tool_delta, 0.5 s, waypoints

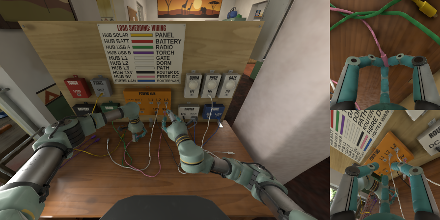R 21 352 431, -30 0 95, 16 98 6, 32, tips 0 -24 146, 21 12 146, -21 12 146. L -176 582 480, 0 100 0, -77 0 64, 10, tips 0 15 132, 9 -6 131, -10 -7 131. Base. Head 0 36. Camera 609, 0 59 81, 100 0 0

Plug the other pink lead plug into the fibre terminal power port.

R486496497500498505501t500500500i500500500m500500500 L515476390500501439490t500493496i498505497m504506496
